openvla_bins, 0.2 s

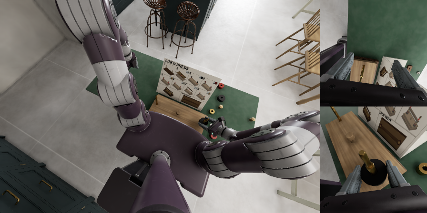R 303 105 745, -47 -29 83, 78 -58 24, 58. L -177 -215 670, 0 36 93, 44 -84 32, 92. Base. Camera 856, 0 -36 -93

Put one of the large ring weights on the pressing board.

128 129 132 128 128 128 129 128 128 128 128 128 128 249 128 128 128
